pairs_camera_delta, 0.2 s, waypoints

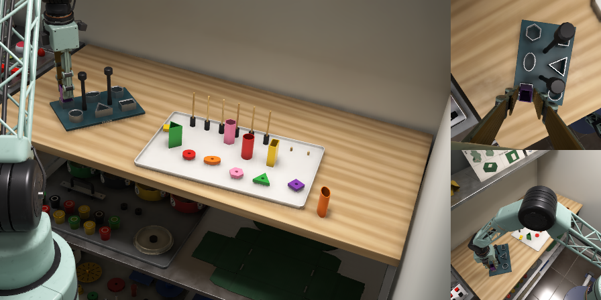R -523 -204 2065, -7 81 58, 49 53 -69, 41. Base. Camera 1987, 7 -82 -57

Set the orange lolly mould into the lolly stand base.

position x=+0 y=+0 z=+0 rotation rx=-0.1 ry=-0.4 rz=-0.2 | base forward=+0 left=+0 turn_left=+0.0
